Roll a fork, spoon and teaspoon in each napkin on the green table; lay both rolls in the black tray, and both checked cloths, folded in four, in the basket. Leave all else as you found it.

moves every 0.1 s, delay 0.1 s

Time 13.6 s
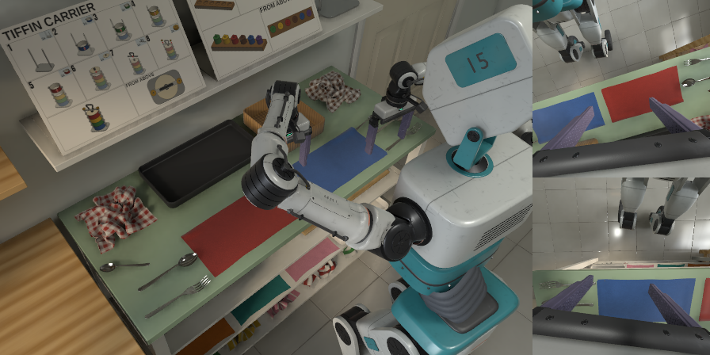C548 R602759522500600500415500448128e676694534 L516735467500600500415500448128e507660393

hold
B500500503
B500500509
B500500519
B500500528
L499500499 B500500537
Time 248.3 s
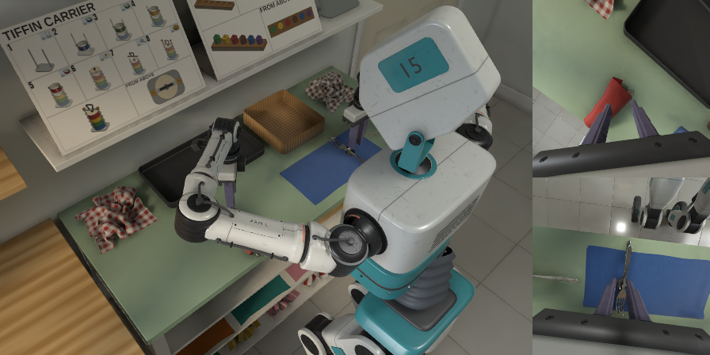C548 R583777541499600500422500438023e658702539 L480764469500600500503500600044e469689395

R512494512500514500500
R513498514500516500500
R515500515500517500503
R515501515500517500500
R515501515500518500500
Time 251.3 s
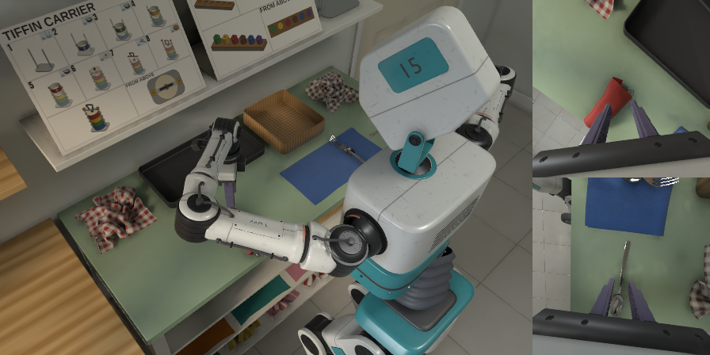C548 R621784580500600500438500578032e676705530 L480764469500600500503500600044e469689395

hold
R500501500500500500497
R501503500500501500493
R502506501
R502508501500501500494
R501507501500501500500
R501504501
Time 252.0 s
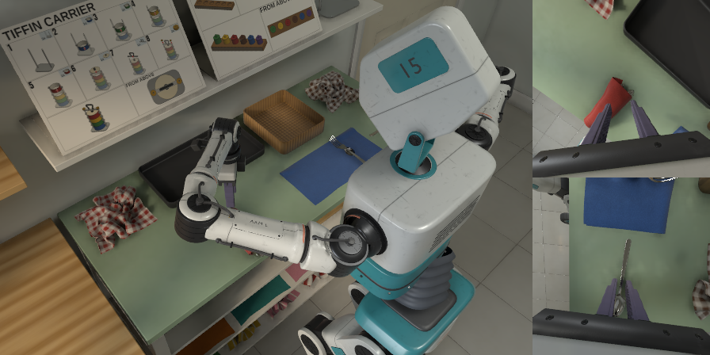C548 R622786580500600500438500579020e676705530 L480764469500600500503500600044e469689395

R500502500500501500500
hold
R500500500
hold
R500500500500500500493
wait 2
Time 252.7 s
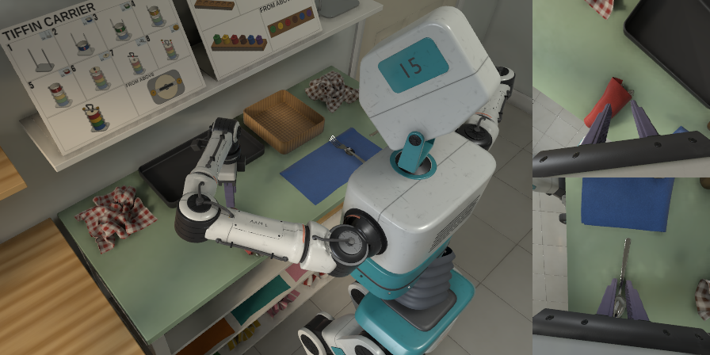C548 R622787580500600500440500580020e676705530 L480764469500600500503500600044e469689395

hold
R500500500500500500496
hold
R500499500500500500497
hold
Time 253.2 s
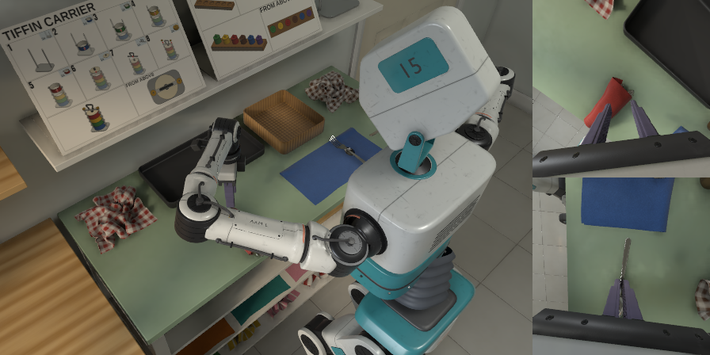C548 R622787580500600500439500580006e676705530 L480764469500600500503500600044e469689395

R500500500
hold
hold
R500500500500500500504
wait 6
R500495500
R500489500
R500480500
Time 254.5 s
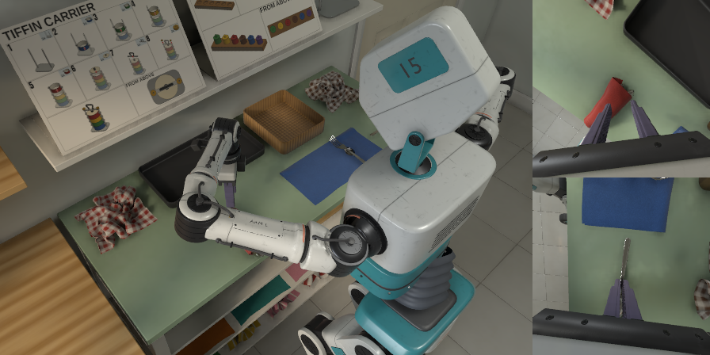C548 R622786580500600500439500580006e676705530 L480764469500600500503500600044e469689395

R500474500
R498474498500497500500
R495477495500494500500
R491485491500490500500
R488493488500486500500
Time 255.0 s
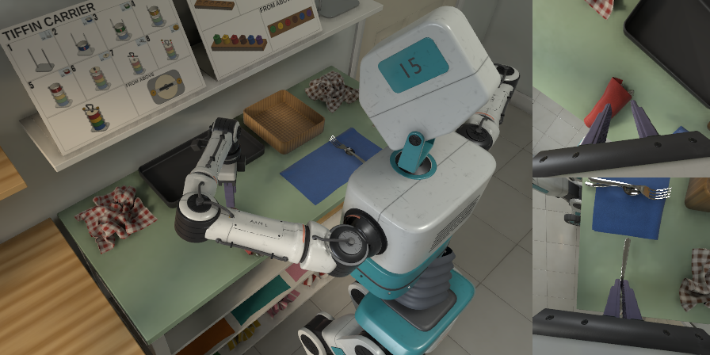C548 R620773579500600500434500576006e677703529 L480764469500600500503500600044e469689395

R485497486500484500500
R484499486500483500500
R484500485500482500500
R484500485499481500500
R484500485499482500500
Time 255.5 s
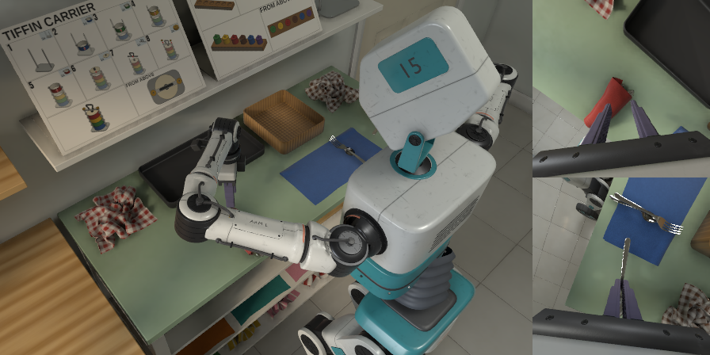C548 R612772571500600500414500551006e676703530 L480764469500600500503500600044e469689395

R484501485500482500500
R484500484500482500500e494497503
R484500484500482500500e494495503
R484500485500482500500
R484500485500482500500
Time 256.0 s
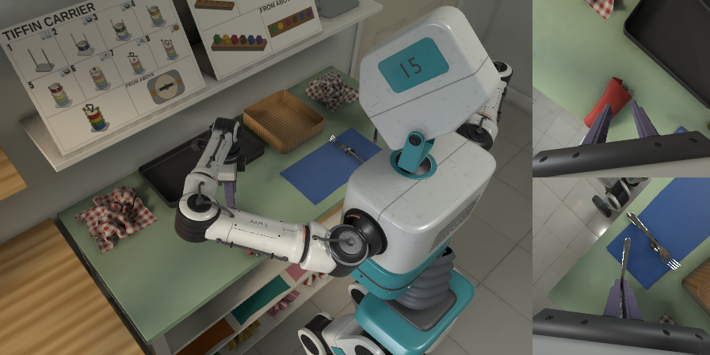C548 R603772563500600500402500518006e673702532 L480764469500600500503500600044e469689395

R484500485500482500500
R484500485499482500500
R484500485499482501500
R484500485500483501500
R484500485500482500500
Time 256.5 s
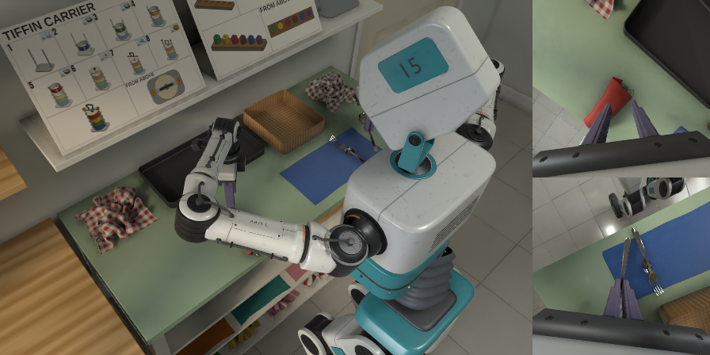C548 R595773554500600500401500484006e668701535 L480764469500600500503500600044e469689395

R484500485500482500500
R484500485500482500500
R484500485500482500500
R484500485500482500500
R484501485500483500500e488495504
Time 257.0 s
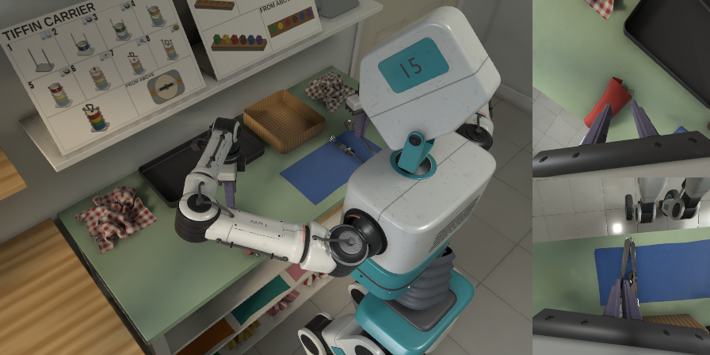C548 R586773546500600500413500451006e661701537 L480764469500600500503500600044e469689395

R487503488500486501500
R491506491500489500500
R495512495500494500500
R497515498500498500500
R499516499
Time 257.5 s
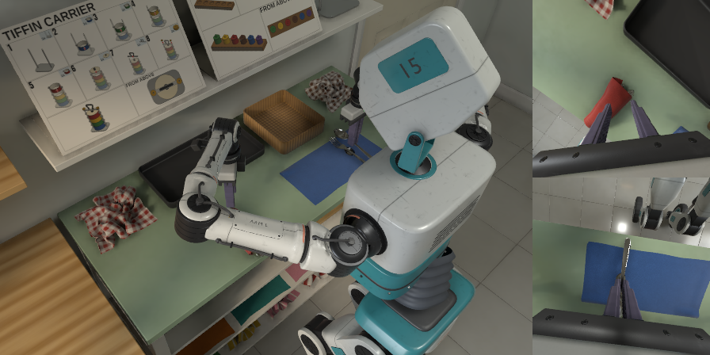C548 R580777541500600500425500434006e655701539 L480764469500600500503500600044e469689395

R500515500
R500511500
R500507500
R500503501
hold
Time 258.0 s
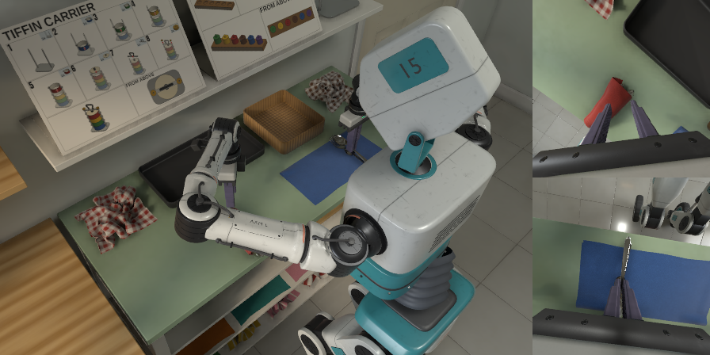C548 R580783541500600500425500434006e654703540 L480764469500600500503500600044e469689395

R500500500500499500500
hold
R500500500500500500500
hold
hold
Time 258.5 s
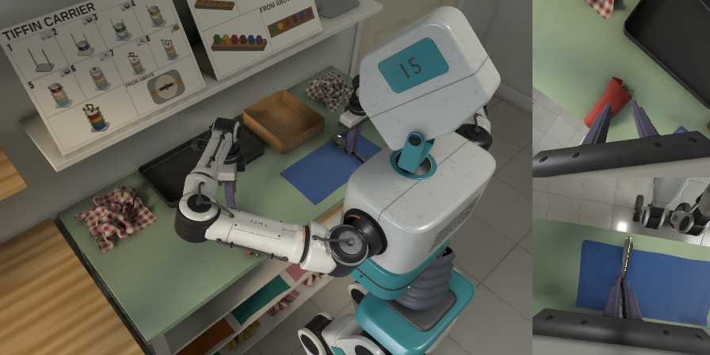C548 R580783541500600500425500434006e654703540 L480764469500600500503500600044e469689395

R499500499500501500500
R498501499
R498502499500501500500
R499503500
R500503500
R500503500500500500512
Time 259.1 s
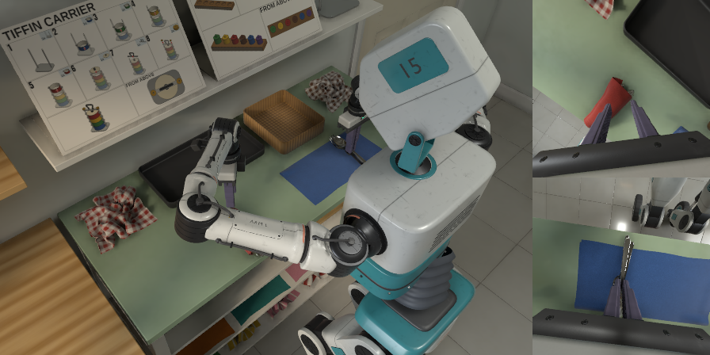C548 R579784541500600500424500435006e653704540 L480764469500600500503500600044e469689395

hold
hold
hold
hold
hold
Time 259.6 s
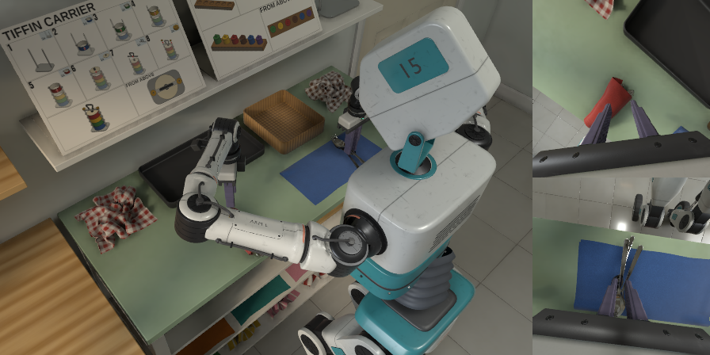C548 R579784541500600500424500435018e653704540 L480764469500600500503500600044e469689395

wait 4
R500498500
R500495499500500500505
R501492497
R503492495500500500512
R507495490
R510498485500500500508
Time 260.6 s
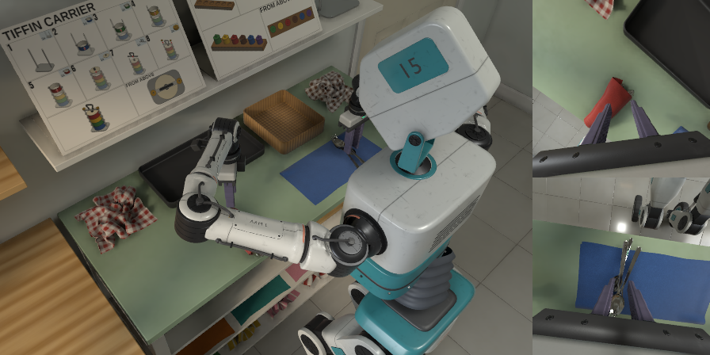C548 R580782539500600500424500435030e654703540 L480764469500600500503500600044e469689395

R511500484
R511501483500500500507
R511502483
R509503485
R506506490
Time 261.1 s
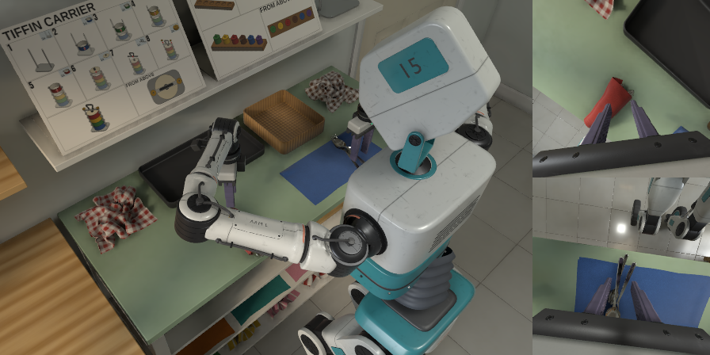C548 R586781531500600500424500435045e660703538 L480764469500600500503500600044e469689395

R503509495
R501512498
R500512499
R500510500
R500507501
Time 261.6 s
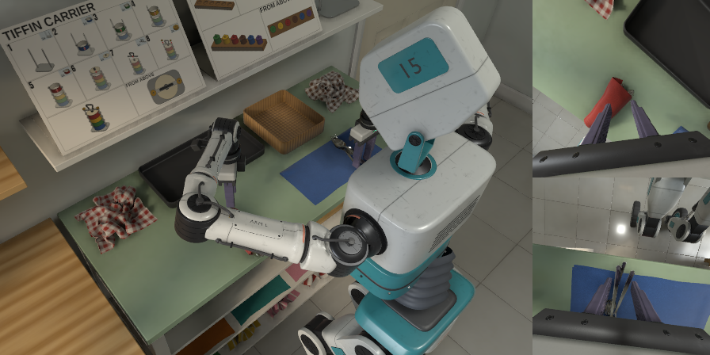C548 R587786528500600500424500435045e661705538 L480764469500600500503500600044e469689395

hold
R500501500
hold
hold
hold
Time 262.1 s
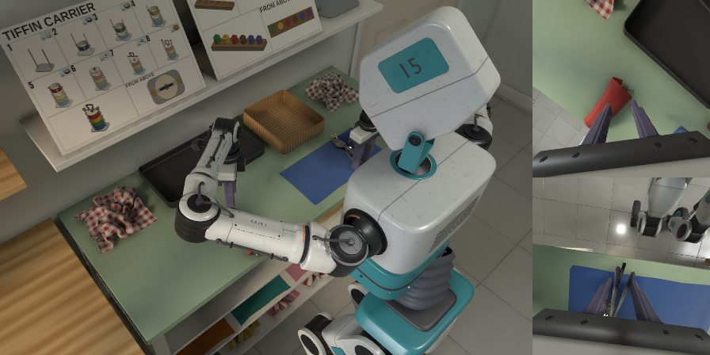C548 R587788528500600500424500435045e660706538 L480764469500600500503500600044e469689395

R501500500500500500497
R501500500500500500496
R500500500
hold
hold
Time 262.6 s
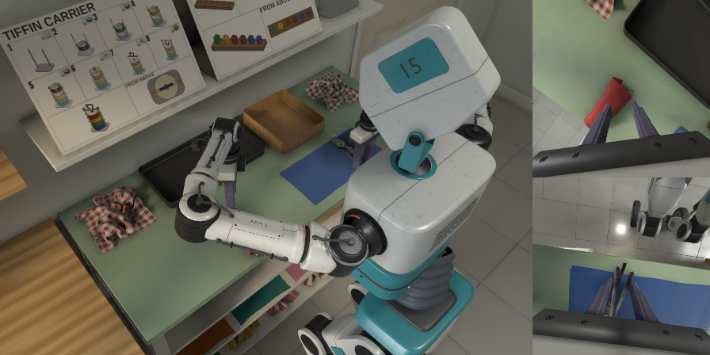C548 R587788528500600500424500435041e661706538 L480764469500600500503500600044e469689395

hold
R500500500500500500497
R501500501
R501500501500500500497
R501501501e500497501
R501501501500500500497
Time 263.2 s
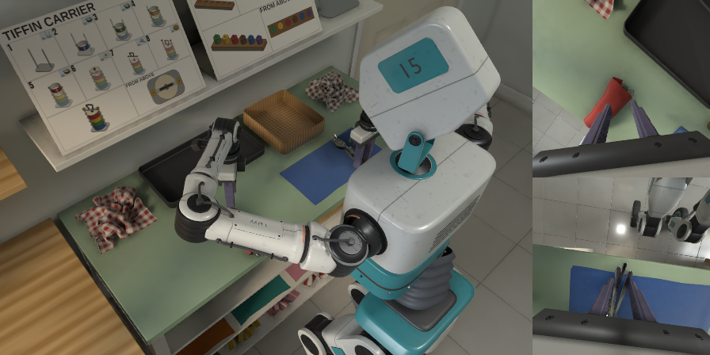C548 R588788528500600500424500435035e661706537 L480764469500600500503500600044e469689395

R502500502
R502500502500500500497
hold
R501500501500500500497
hold
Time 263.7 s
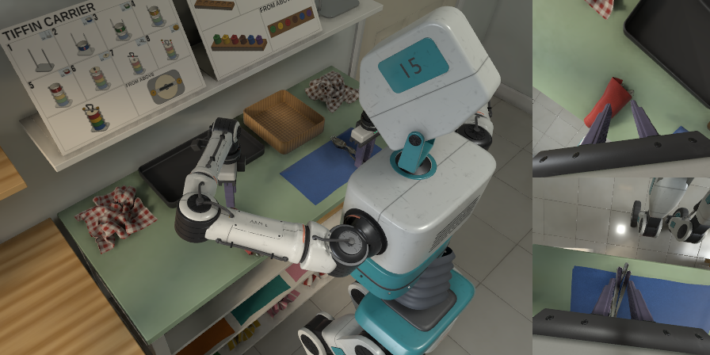C548 R588788529500600500424500435029e662705537 L480764469500600500503500600044e469689395

R500501500500500500497
hold
R500501500500500500497
hold
hold
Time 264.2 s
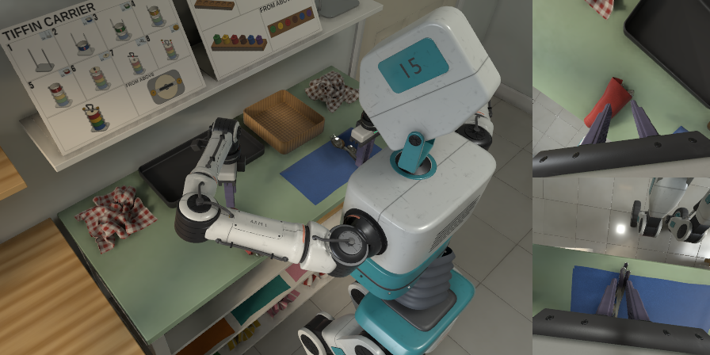C548 R588788529499600500424499435021e662705537 L480764469500600500503500600044e469689395

hold
hold
hold
hold
hold
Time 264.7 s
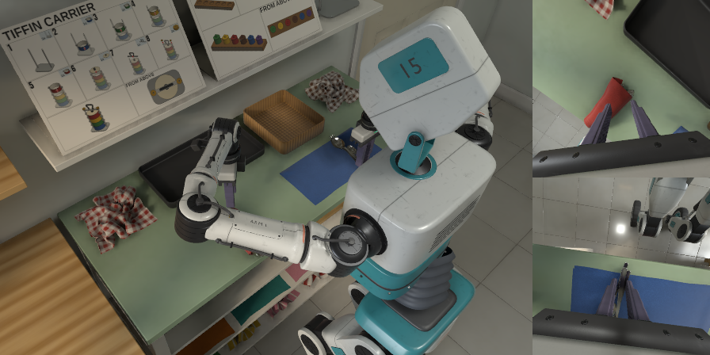C548 R588788529499600500424499435021e662705537 L480764469500600500503500600044e469689395

hold
hold
hold
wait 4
R501501500
R501499500500500499504
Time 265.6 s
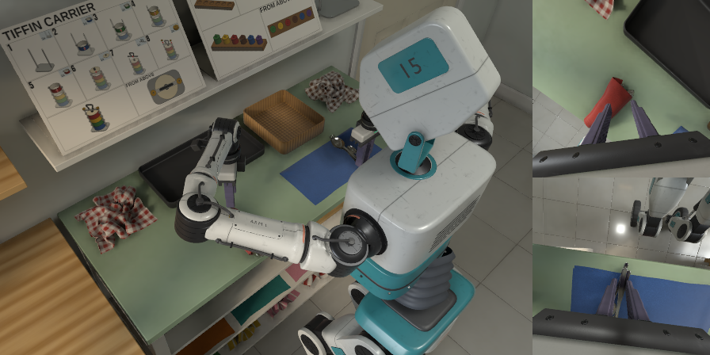C548 R588788529499600500424499435021e662705537 L480764469500600500503500600044e469689395

R500495500
R500491500500500500507
R500488500
R500485500500500500508
R501484501
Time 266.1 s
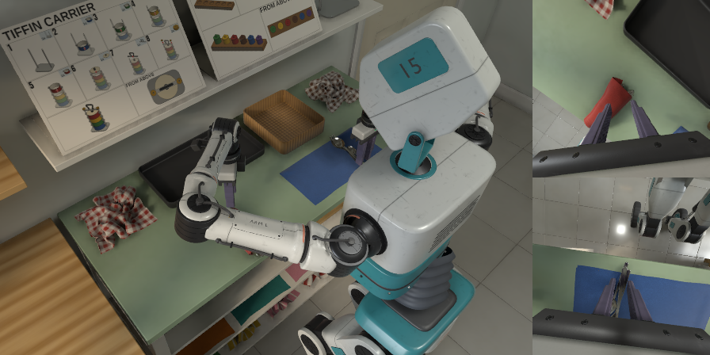C548 R589784529500600500424500435027e662704537 L480764469500600500503500600044e469689395

R504485503500500500504
R510487508
R517490513500500500505
R523494518
R526496521500500499505
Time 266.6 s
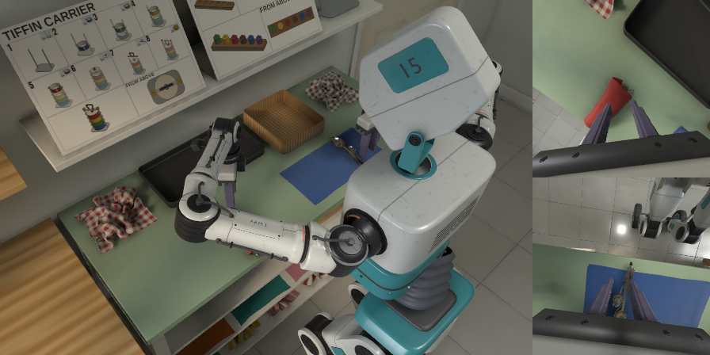C548 R593777532499600500424500435037e668703534 L480764469500600500503500600044e469689395

R526497520
R523497519
R518498514
R512499509
R505499504
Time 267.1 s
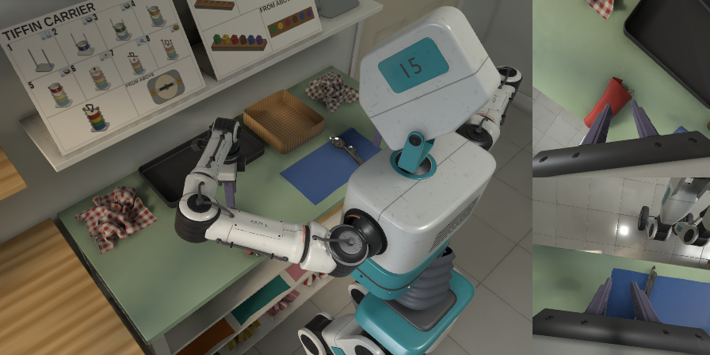C548 R606775542500600500424500435042e679704528 L480764469500600500503500600044e469689395

R501500501
R500500500
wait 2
R499500500
R498500500 B500500499
L500500501 B500500497
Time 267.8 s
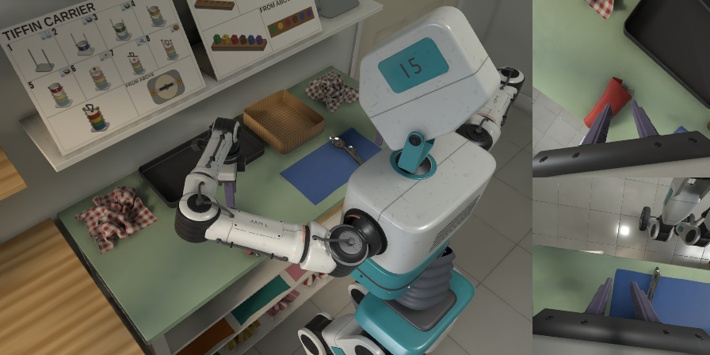C548 R607775543500600500424500435042e680704527 L480764469500600500503500600044e469689395

R499500500 L501500502 B500500496
R498500500 L502500503500501500500 B500500495
R497500500500499500500 B500500494
R496500501 L500500502 B500500493
R495500501500499500500 L501500502 B500500492
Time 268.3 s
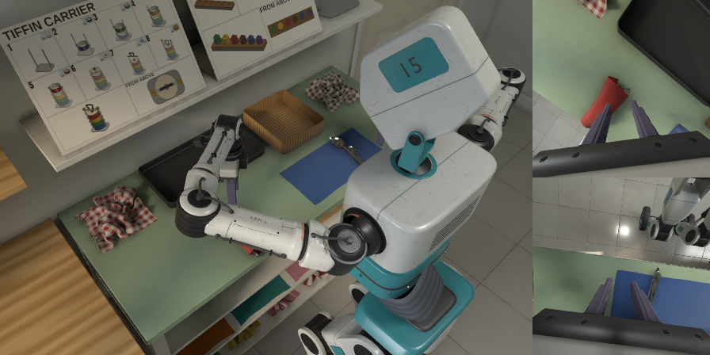C548 R608775543500600500424500435042e681704527 L481764472500600500506500600044e469689398

R493500500500498501500 L501500502500501500500 B500500490
R493500500 L501500502 B500500489
R492500501500499500500 L501500502 B500500489
R490500501500498500500 L501500502 B500500488
R490500501500497500500 L501500502 B500500487
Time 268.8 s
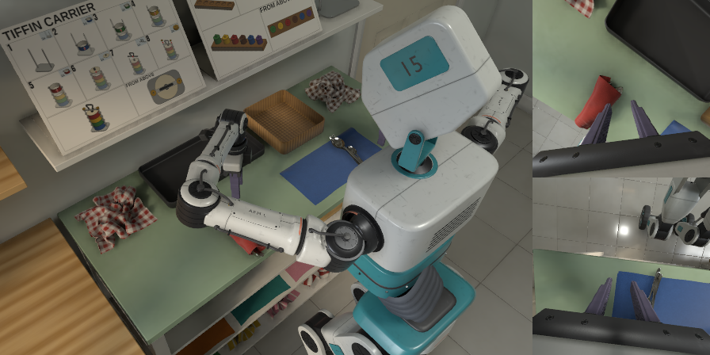C548 R609775543500600500423500436042e682704526 L484764478500600500511500599044e469689404

R490500501500497500500e489495506 L501500502500501500500 B500500486
R489500501500498500500 L501500502 B500500485
R488500501500498500500 L501500502 B500500483
R487500501500497500500 B500500483
R486500501500497500500 L501500501 B500500482
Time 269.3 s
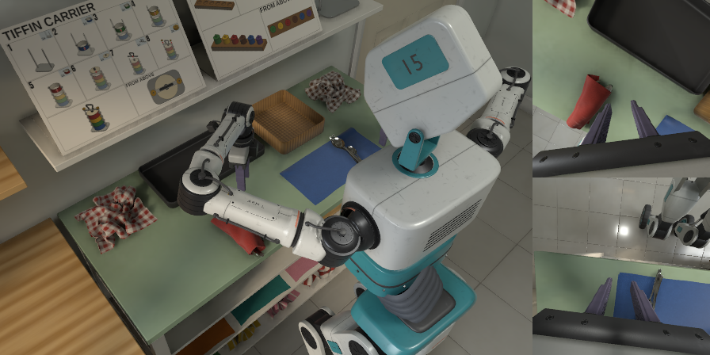C548 R611775543500600500422500437042e683702525 L489764485500600500517500598044e469689412

R485500501500497500500 L501500501 B500500482
R484500501500496500500 L501500502500501500500 B500500481
R484500501500496500500 B500500480
R484500501500496500500 L501500501 B500500479
R483500502500496501500 L501500501 B500500479
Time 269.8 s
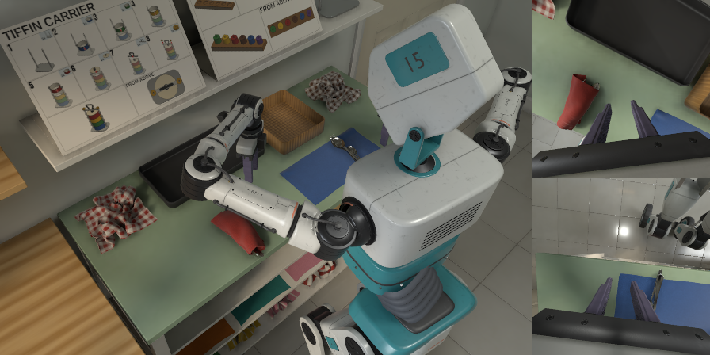C548 R611775543500600500422500437042e683701523 L495764494500600500525500597044e469689422

R482500502500496501500 L501500501 B500500478
R481500501500496500500 L501500501 B500500478
R481500501500496500500 B500500477
R480500502501496500500 L500500501 B500500477
R480500502501496500500 B500500477
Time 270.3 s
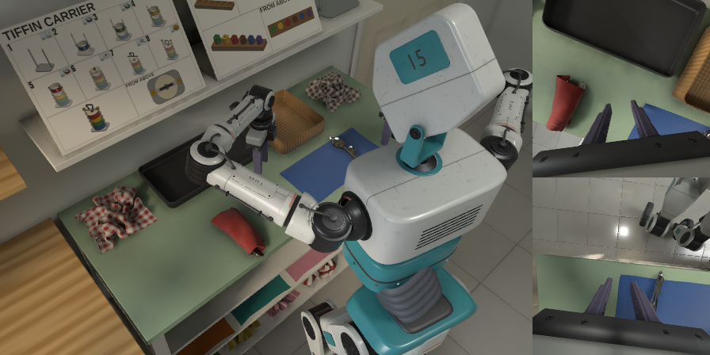C548 R612775543500600500421500438042e684701521 L502764503500600500533500594044e471689434

R480500502500495500500 L501500501500501500500 B500500476
R480500502500495500500 B500500476
R480500502500495501500 B500500476
R479500502500495501500e481496508 L500500500 B500500476
R479500502500496500500 B500500475
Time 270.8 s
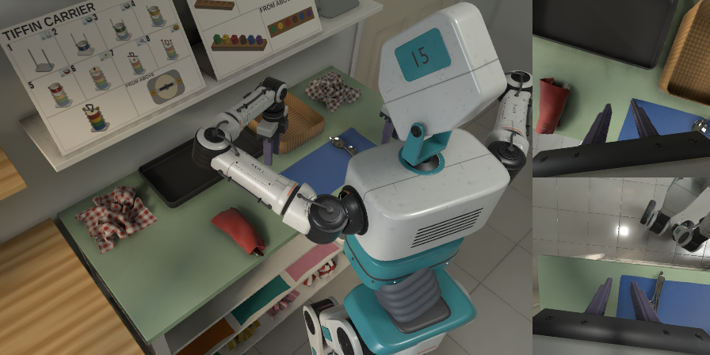C548 R613775543500600500421500438042e683701518 L511764512500600500543500590044e473690446

R479500502500496500500 B500500475
R478500502500495500500 L501500500 B500500475
R478500502500495500500 B500500475
R478500501500495500500 L500500500 B500500475
R478500502500495500500 B500500476
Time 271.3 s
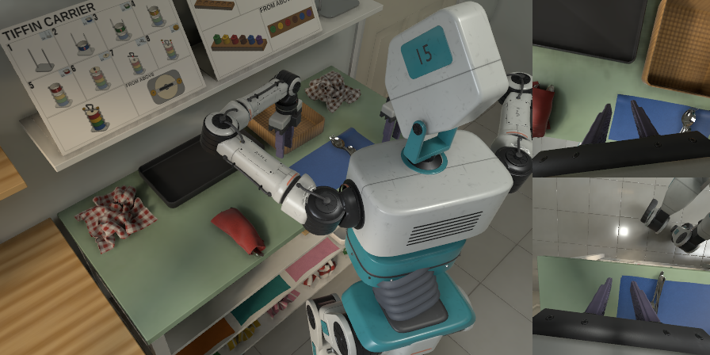C548 R613775543500600500421500439042e682700515 L521764520500600500551500586044e477689458

R479500502501495500500 L499500500 B500500476
R479500502501495501500 B500500476
R479500502500495501500 B500500476
R479500502500496500500 B500500477
R479500502500496500500 B500500477
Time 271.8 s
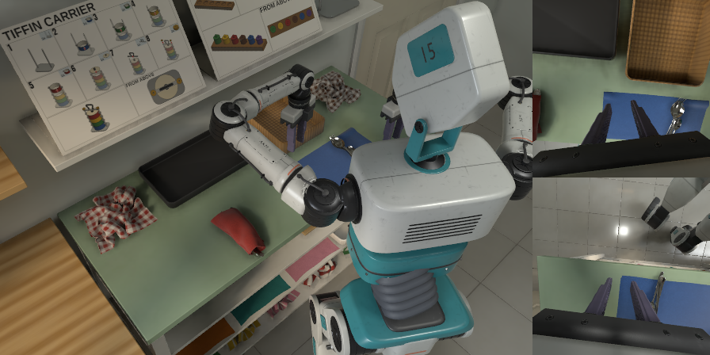C548 R613775543500600500421500438042e681700511 L531764526500600500559500581044e481689469

R479500502500495500500 L499500499 B500500478
R480500502500495500500 B500500478
R480500502500496500500 B500500478
R481500502501496500500 L499500500 B500500479
R482500502501496500500 L499500500500499500500 B500500480
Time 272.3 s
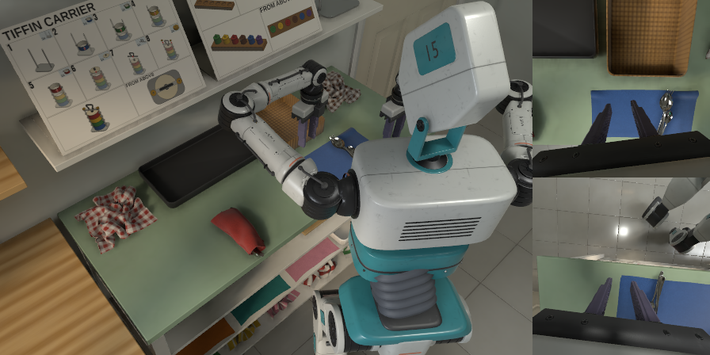C548 R613775543500600500421500439042e679701507 L540764531500600500566500575044e486689479

R481500501500496501500 L498500499 B500500481
R482500501500496501500 B500500481
R483500502500496500500 B500500482
R484500502500496500500 L499500500 B500500482
R484500502500496500500 L498500499 B500500483
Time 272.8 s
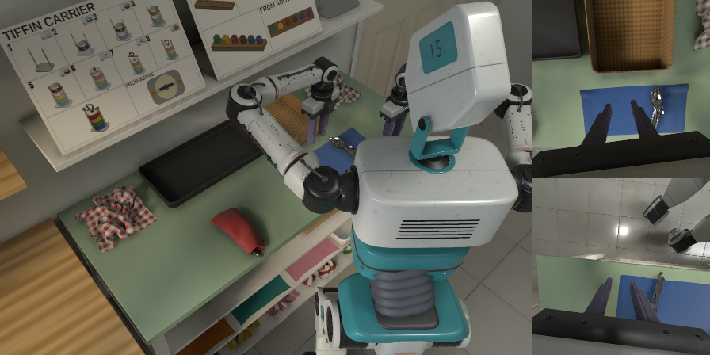C548 R613775543500600500421500438042e676701504 L548764535500600500570500571044e491690486

R484500502500497500500 B500500484
R485500501500497500500 L498500499500499500500 B500500486
R486500501501497500500 B500500487
R487499501501497500500 L498500499 B500500487
R488499501500497500500 B500500488
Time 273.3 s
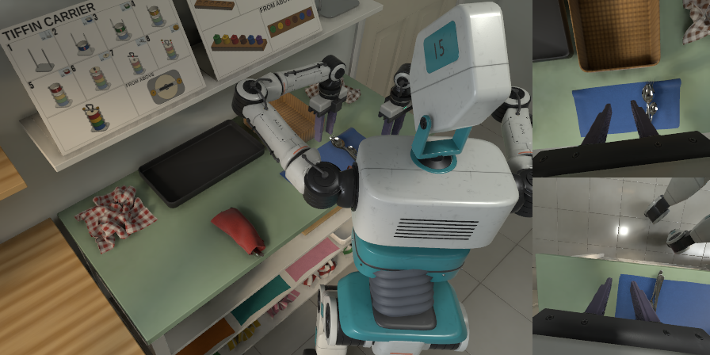C548 R612775543500600500422500438042e674702501 L554764537500600500574500567044e494690492

R489500501500497500500 L498500500 B500500489
R489501501 L498500500500499500500 B500500490
R490500501500498500500 L498500499 B500500491
R491500501500498500500 L498500499 B500500492
R492500501500498500500 L498500499 B500500493
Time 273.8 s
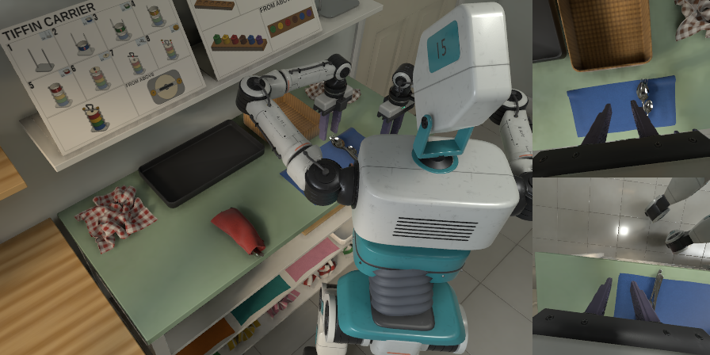C548 R611775543500600500422500437042e671702499 L558764539500600500576500565044e497690496

R493500501 L498500499 B500500495
R494500501500499500500 L498500499500499500500 B500500496
R495500500 L498500500 B500500497
R496500500500499500500 L498500500 B500500497
R497500500 L498500499
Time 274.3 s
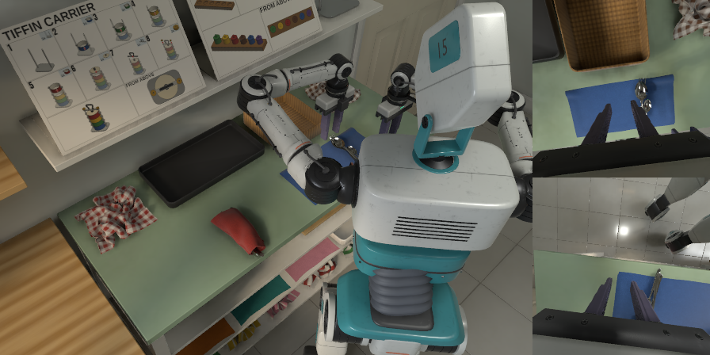C548 R610775543500600500423500437042e669702498 L559764539500600500576500565044e497690497

R498500500500499500500 L498500499
R498500500 L497500500500499500500
L498500500
hold
hold
R500501500 L504501504
